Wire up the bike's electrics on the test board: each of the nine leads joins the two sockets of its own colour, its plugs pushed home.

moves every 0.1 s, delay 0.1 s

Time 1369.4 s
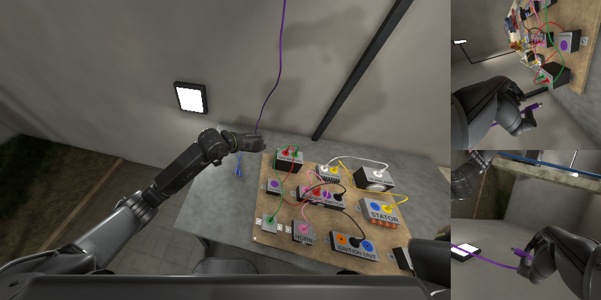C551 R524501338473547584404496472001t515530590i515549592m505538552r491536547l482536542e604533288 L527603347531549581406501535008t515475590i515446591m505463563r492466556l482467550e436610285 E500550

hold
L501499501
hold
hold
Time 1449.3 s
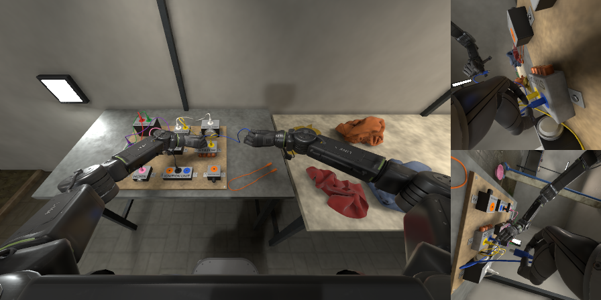C551 R519610357452540578413484454001t513529590i516547591m505538552r491535547l482535543e608579281 L472637379543546578412500548003t516473591i516451593m506463555r491465549l481466544e409590291 E500550

R438516486 L478458472499494500500t498513500i498486499m500500505r500500502l501502503
R437517485 L474454467499493500500t497515502i497484499m500500505l501502503
R436518485501501500500 L469453463499492500500t498511501i498488500r500500502
R436519486 L466456460499492500500t499505500
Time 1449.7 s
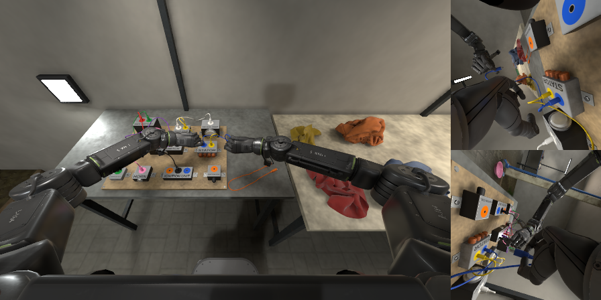C551 R499616353453540579412484456001t514529590i516547591m505538552r491535547l482535543e598582289 L465624370537547580409500542026t514488592i513435592m506463561r491465551l482468547e393580281 E500550

R437520486500502500500 L463459458499491500500t499501499m500500501r500500502l501500501
R438520486 L461463457499491500500l501500501
R438521486 L459466456499490500500r500500502
R439521485500501500500 L457469454498490501500l500500501
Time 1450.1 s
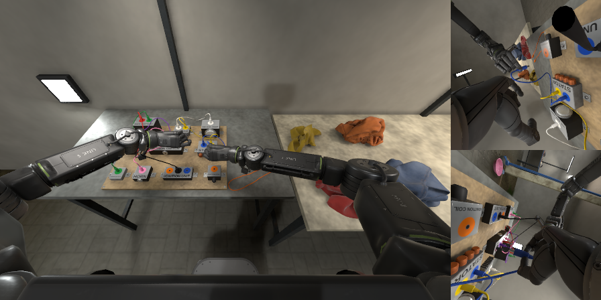C551 R479623349454540580411483457001t514529590i516547591m505538552r491535547l482535543e582587296 L453612357529547584405501532031t512491591i513430592m506464562r491465553l482468549e380570266 E500550

R445520484 L457470453496490502500
R452519484501502499500 L461475455496490503500r500500501l500499501
R463519487 L466479462495491505500
R510491496501499500500 L497494492501501502500 B500500500
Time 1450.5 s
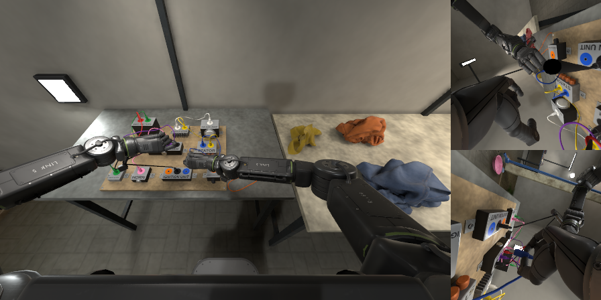C551 R460630344455540580411484458001t514529590i516547591m505538552r491535547l482535543e567593295 L445607348523546586403508522031t512491591i513430592m506464562r491465554l482468550e374566253 E500550

R522484499 Lr500501501
R524483501500499501500 L498494492501501503500
hold
hold
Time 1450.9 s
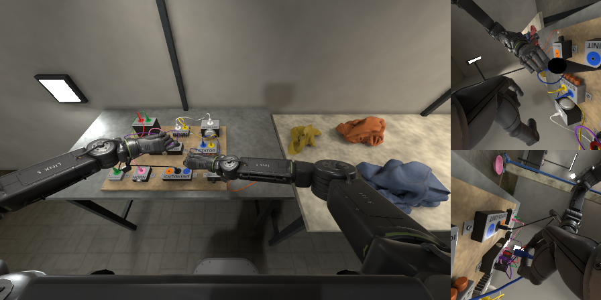C551 R464628345454539580411483457001t514529590i516547591m505538552r491535547l482535543e572591297 L446606350525543587403512522031t512491591i513430592m506464562r492466555l482467550e375569256 E500550

hold
hold
hold
L496498494498500506500
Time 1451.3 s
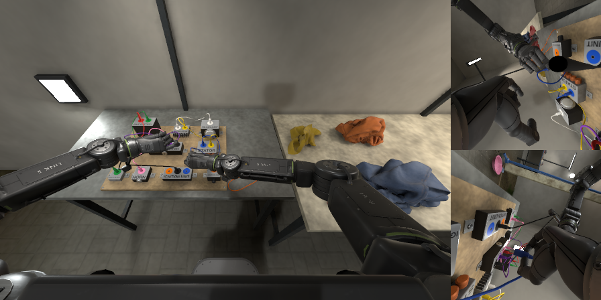C551 R465628346454540580411483458001t514529590i516547591m505538552r491535547l482535543e573591296 L446606350525542587403510522031t512491591i513430592m506464562r492466556l482467550e376568255 E500550

L496498496499500505500
Rt502515491r500501500 L497497499502500503500
L499496501504500501500
L501496504506500499500
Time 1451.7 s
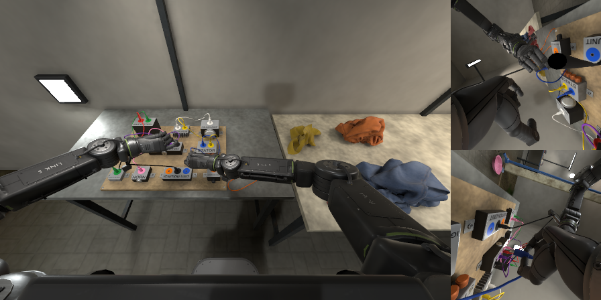C551 R465628346454540580411483458001t513530590i516547591m505538552r491536547l482535543e573591297 L446606351525539589403509523031t512491591i513430592m506464562r492466556l482467550e376570256 E500550

L503496507508499497500
L505496510510499496500
L506496511512499495500
L507496511514500494500
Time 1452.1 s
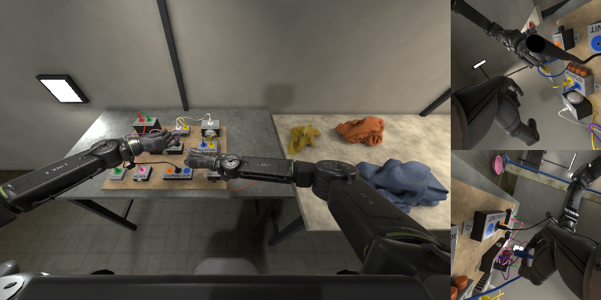C551 R465628347455540580411483458001t512530589i516547591m505538552r491536547l482535543e573592298 L448604355526528592404511524031t512491591i513430592m506464562r492466556l482467550e378577258 E500550

L506496511515499493500
L505496509515499493500
L504497508514499493500
L504497506512500494500
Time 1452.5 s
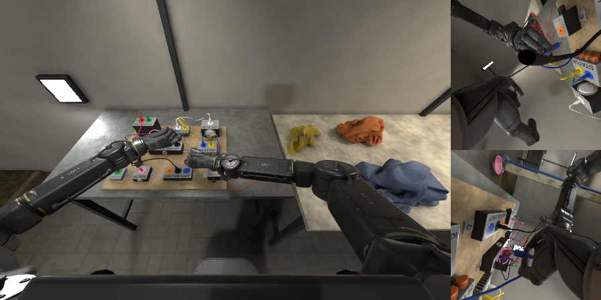C551 R465628347454540580411483458001t512530589i516547591m505538552r491536547l482535543e573592298 L449602358528511595405514526031t512491591i513430592m506464562r492466556l482467550e383588257 E500550

L504498505511500494500
L503498503508499496500
L502499502506499497500
L502499500
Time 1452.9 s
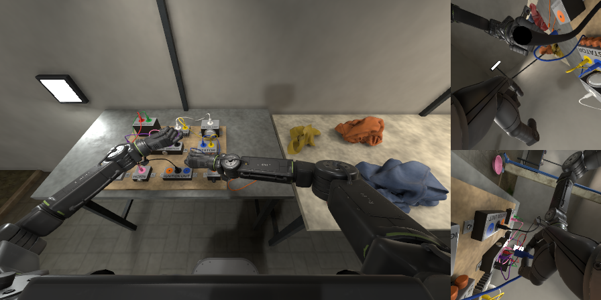C551 R465628347454540580411483458001t512530589i516547591m505538552r491536547l482535543e573592298 L450601360528498596405517528031t512491591i513430592m506464562r492466556l482467550e388595257 E500550

hold
hold
hold
hold
